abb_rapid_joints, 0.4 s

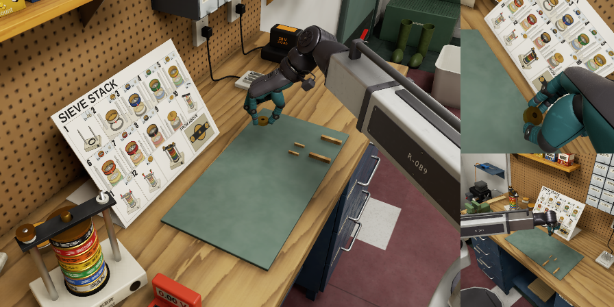R joints 31 93 114 33 -75 -64, 647 -238 147, 0 -1 -100, 87 50 0, 22, tips 15 28 121, 24 65 123, 6 66 123, -8 29 64, -17 31 57. Torso joints 700. Base. Camera 166 541 794, 46 -62 -64, -80 -60 0
MoveAbsJ [31.0,92.7,114.4,32.6,-75.2,-64.5], vmax, fine, tool0;
g_MoveTo 22.2;
Set_thumb [14.9,28.3,121.5];
Set_index [23.9,65.4,123.2];
Set_middle [5.7,65.7,122.7];
Set_ring [-8.0,28.9,64.2];
Set_little [-17.3,30.7,56.6];
Set_torso [699.9];
Set_base [0.0,0.0,0.0];

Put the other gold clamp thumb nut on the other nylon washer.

MoveAbsJ [22.8,96.3,101.9,32.7,-79.5,-63.8], vmax, fine, tool0;
g_MoveTo 7.4;
Set_thumb [15.8,40.1,118.2];
Set_index [22.8,58.9,121.8];
Set_middle [5.6,60.0,120.9];
Set_ring [-8.3,29.2,62.7];
Set_little [-16.6,30.7,57.7];
